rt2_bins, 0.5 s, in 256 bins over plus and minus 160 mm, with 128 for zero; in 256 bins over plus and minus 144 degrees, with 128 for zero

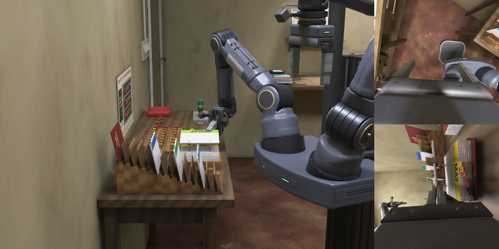R 244 -386 121, 68 71 -19, -9 -19 -98, 3. L 302 326 444, 0 0 -100, 0 -100 0, 110. Base. Camera 981 1258 619, -35 -90 -25, -93 37 -1

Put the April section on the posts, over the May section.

0 128 129 114 128 128 128 255 128 128 128 128 128 128 0 128 128 128
